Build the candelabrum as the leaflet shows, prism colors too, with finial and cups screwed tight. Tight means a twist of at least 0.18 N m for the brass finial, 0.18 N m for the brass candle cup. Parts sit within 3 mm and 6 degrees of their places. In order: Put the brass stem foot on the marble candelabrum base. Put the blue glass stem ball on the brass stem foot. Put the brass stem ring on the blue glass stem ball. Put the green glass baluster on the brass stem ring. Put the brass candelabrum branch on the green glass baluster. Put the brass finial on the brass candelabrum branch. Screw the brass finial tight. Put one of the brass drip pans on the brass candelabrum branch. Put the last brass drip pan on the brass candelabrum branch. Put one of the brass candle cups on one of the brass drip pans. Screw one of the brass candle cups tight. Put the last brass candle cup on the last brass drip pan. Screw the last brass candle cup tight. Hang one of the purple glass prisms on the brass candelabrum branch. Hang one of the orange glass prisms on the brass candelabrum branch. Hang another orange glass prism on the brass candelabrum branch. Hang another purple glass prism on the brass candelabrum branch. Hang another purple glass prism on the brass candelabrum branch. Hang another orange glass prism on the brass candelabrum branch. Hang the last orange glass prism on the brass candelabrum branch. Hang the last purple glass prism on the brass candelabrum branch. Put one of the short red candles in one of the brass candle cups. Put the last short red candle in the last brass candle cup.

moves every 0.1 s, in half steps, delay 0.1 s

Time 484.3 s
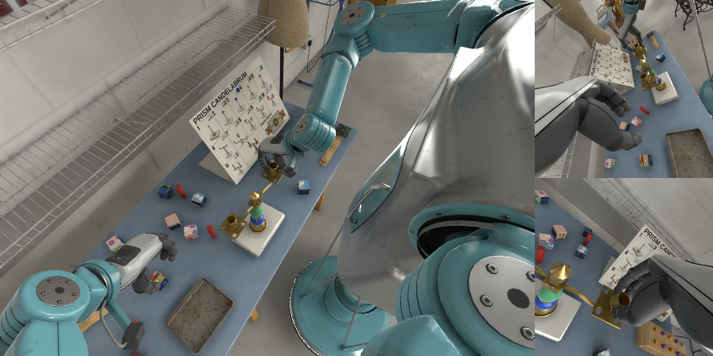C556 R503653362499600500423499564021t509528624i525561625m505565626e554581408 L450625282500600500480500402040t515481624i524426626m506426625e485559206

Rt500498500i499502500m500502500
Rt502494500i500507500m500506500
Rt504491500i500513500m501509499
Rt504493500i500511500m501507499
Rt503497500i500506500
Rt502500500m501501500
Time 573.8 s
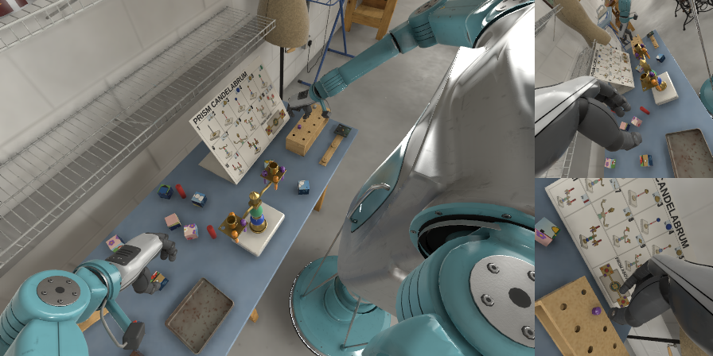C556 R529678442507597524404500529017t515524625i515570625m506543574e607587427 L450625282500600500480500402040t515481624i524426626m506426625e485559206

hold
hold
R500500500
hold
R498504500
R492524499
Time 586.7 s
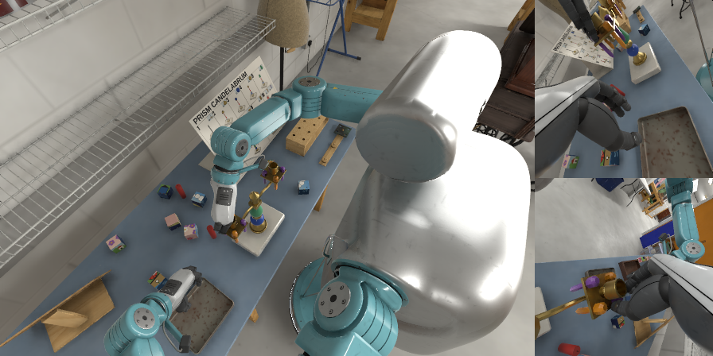C556 R470657320474597499495498400002t515536624i516561625m507545563e528620397 L450679282500600500480500402040t515481624i524426626m506426625e484619204

Lt500524500i496478500m499529468
Lt501526498i495476497m500524458
Lt500520497i494483496m501513464
Lt500511498m501503484
Lm500502493
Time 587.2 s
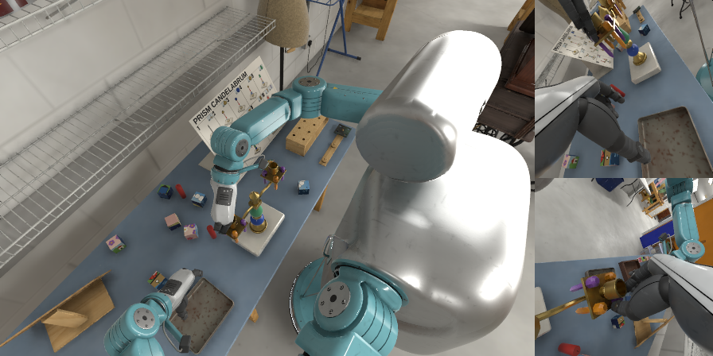C556 R470657320474597499495498400002t515536624i516561625m507545563e528620397 L450679282500600500480500402066t515508624i518398625m506456583e484619204

Lm500500496
Li500499500
hold
hold
hold
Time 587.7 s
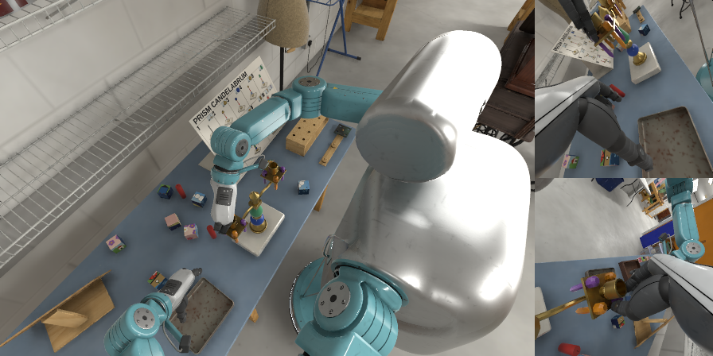C556 R470657320474597499495498400002t515536624i516561625m507545563e528620397 L450679282500600500480500402072t515512623i515394623m506456574e484619204

Rt501508498i501491498 L496500526499498494500t500493501i500503501
Rt500503499i500497499 L491500555498496488500t500487502i500508502
Rt500499500i500501500 L486502585497494481500t500484501i500511502
R502494500 L485502601495492479500t500487500i500512501
R508474501t500498500i500502500 L483502611494490475500t500490500i500511500
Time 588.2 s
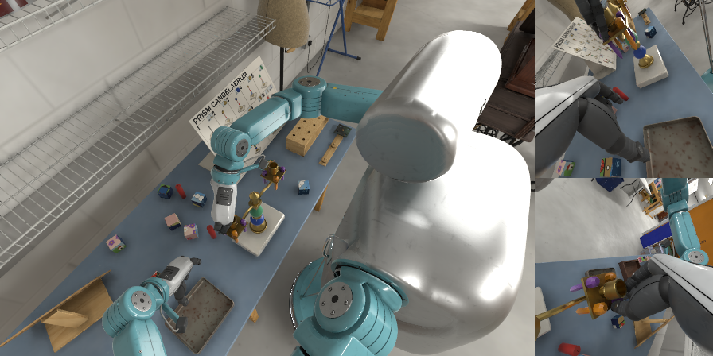C556 R470657320474597499495498400003t515536624i515562625m507545563e528620397 L449679292508600499482500402056t515501625i515402626m506456574e478627212

R515452509t500498500i500502500 L483502613494490475500t500489500i500510500
R524444537498508498500t500492500i500506500m500500502e516464537 L483504611496490473500t500486500i500510500
R533448567499514496500t500491500i500506500m500500504 L484508609498490473500t500488500i500511500
R540456588501514496500i500504500m500499504 L484514605498490475500t500496500i500510500e475514613
R541464594501514494500t500496500m500500506 L487520591499492482500t500499500i500506500
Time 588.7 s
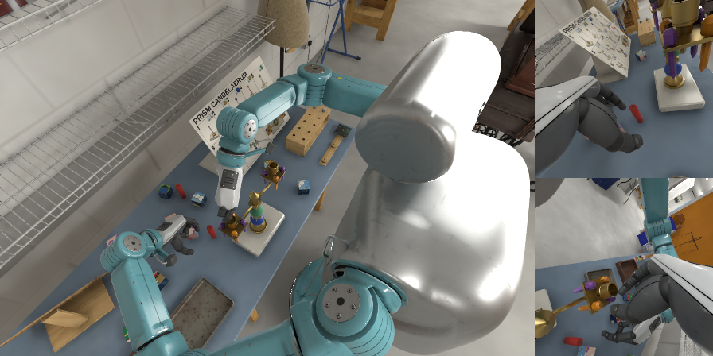C556 R475646327476597500490497401013t515529624i516567625m507545565e531613404 L445680321533594497491500400030t515482625i515419626m506456574e466639241

R541472596499518492500m500500506 L492532558500496490500t500498500i500506500
R541474596499524492500m500500503 L496542524501498496500t500501500i500502500
R541476596499526492500m500500502 L497532504t500493499i500509499m500500499
R541476596499524492500m500500502e573486557 Lt500498500i500501500m500500501
R542476598499522492500m500499503e574486551
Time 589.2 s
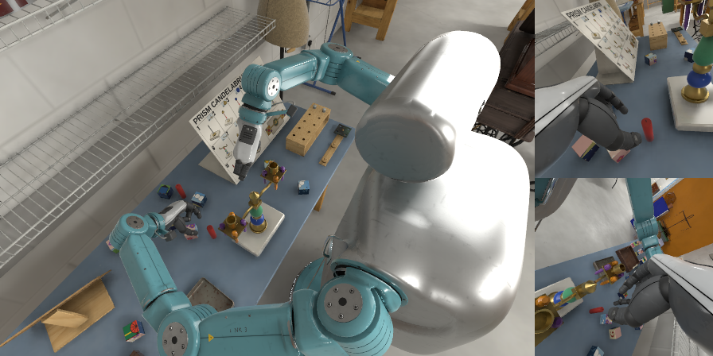C556 R486638352481598503472498404017t515525624i516569625m507544571e547611422 L443688334543590497494500400023t515480625i516427626m506456574e464642257

R542476598499520494500m500500502e577490546 Lm500500501
R540478598497520493500e577494539 L500500500t500501500
R540478598497520493500e576496533
R540478598499520492500e573494526
R540478598499520494500e573494523
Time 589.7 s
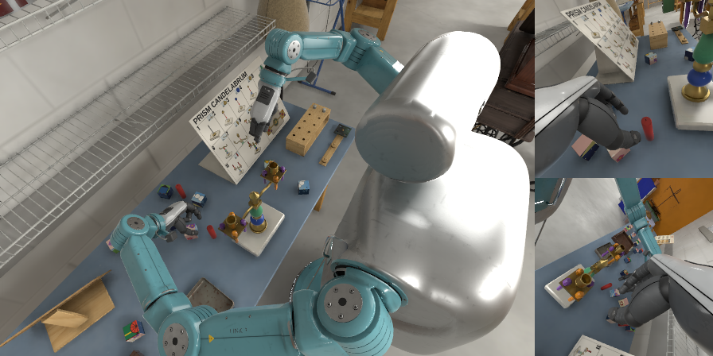C556 R497632378487599504454498411017t515525624i516569625m507544574e568609434 L443688334542591498495500400021t515479625i516428626m506457575e464642257

R540480598499520494500e570494518
R542484598497520493500
R542486600497520493500
R542488600497520493500
R542488600497520493500
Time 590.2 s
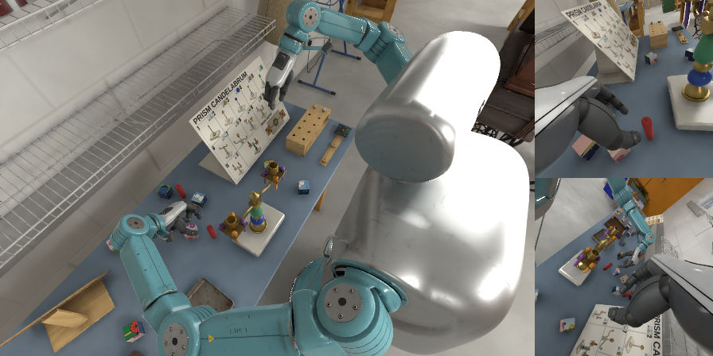C556 R508627405493600504439499421017t515525624i516569625m507544574e586608439 L443688334542591498495500400022t515479624i516428626m506457575e464642257

R542490600497520493500
R540494598497520495500e545494499
R539496592499520496500
R532496574499516496500
R522498552499510496500
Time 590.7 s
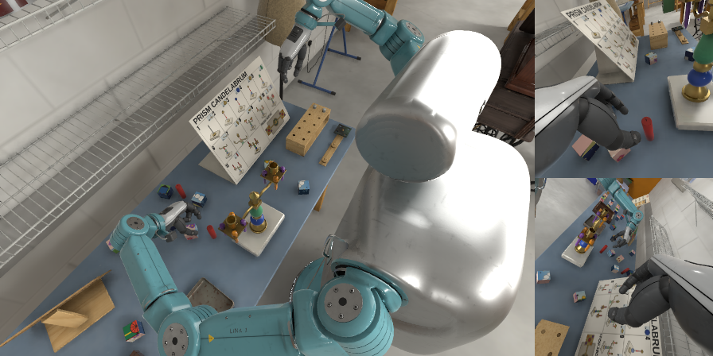C556 R518625430498600501425499434017t515525624i516569625m507544574e598607439 L443688334542591498495500400022t515479624i516428626m506457575e464642257

R509500528
hold
hold
hold
hold
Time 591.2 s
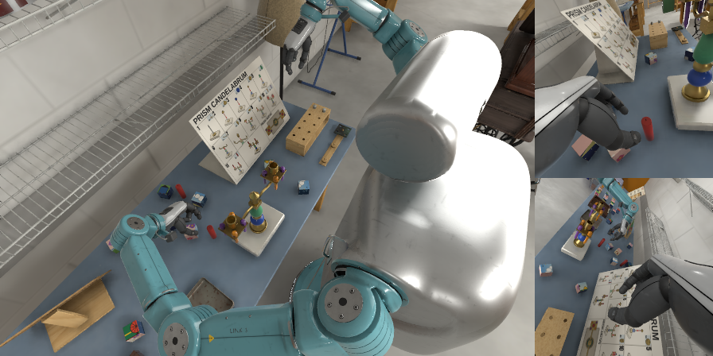C556 R522625438500600500422500437017t515525624i516569625m507544574e599607439 L443688334542591498495500400022t515479624i516428626m506457575e464642257

L512512502
R500500500 L526524504
L532534503
L528536503
L522536500
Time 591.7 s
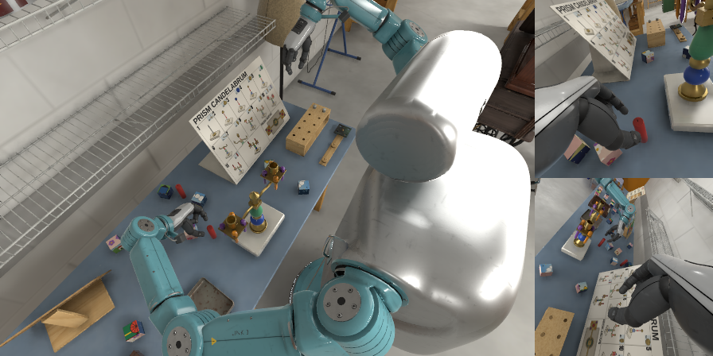C556 R521625438500600501422500437017t515525624i516569625m507544574e599607439 L448693335542591498495500400022t515479624i516428626m506457575e466645255

L516530501
L510518500
hold
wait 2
Lt500494500i499506500
hold
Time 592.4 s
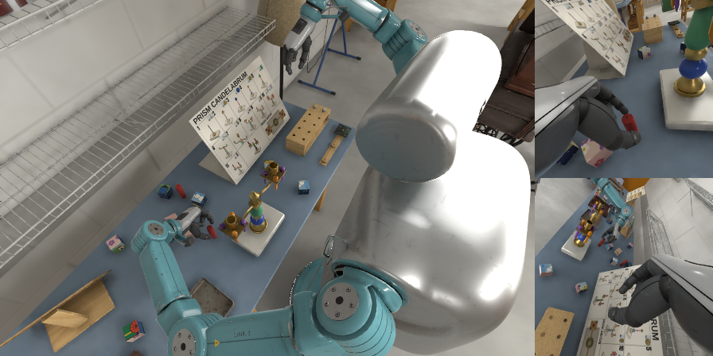C556 R521625438500600501422500437017t515525624i516569625m507544574e599607439 L451698335542591498495500400022t515479624i516428626m506457575e468648254

Li500507500
Lt500495500i500507500
Lt500496500i501507500
Lt500496500i501507500
Lt500496500i501507500
